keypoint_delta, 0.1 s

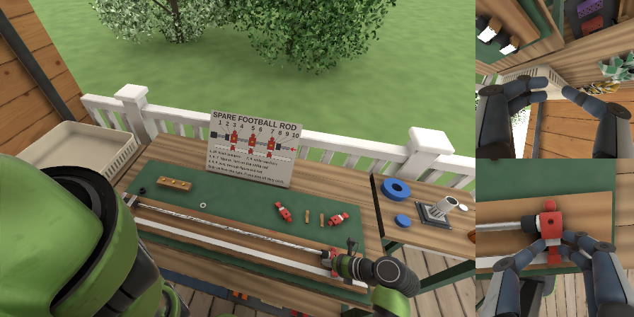R 334 778 228, 11 95 30, 97 -3 -26, 19, tips 0 -22 145, 12 19 146, -12 10 147. L -548 652 354, -42 77 48, -75 0 -66, 18, tips 0 18 130, 12 -17 130, -12 -17 130. Base. Head 29 47. Camera 837, 0 73 68, 100 0 0

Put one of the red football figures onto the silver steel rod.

R485499504514500497485501505t500508498i500494498m500491496 L500500500497500497503500503t500500500i500500500m500500500 B500500500
